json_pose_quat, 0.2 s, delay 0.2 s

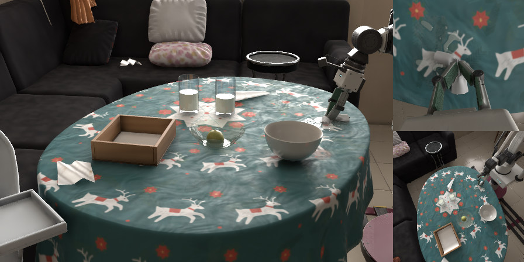R 400 29 733, 32 6 -95, 18 -98 0, 3. Camera 655 1503 1268, 10 -92 -38, -99 -11 1
{"arm": {"position": [0.400, 0.029, 0.733], "rotation": [0.014, -0.982, -0.088, -0.164], "gripper": 0.003}}

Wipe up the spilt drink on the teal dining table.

{"arm": {"position": [0.413, 0.034, 0.732], "rotation": [0.016, -0.982, -0.087, -0.166], "gripper": 0.000}}
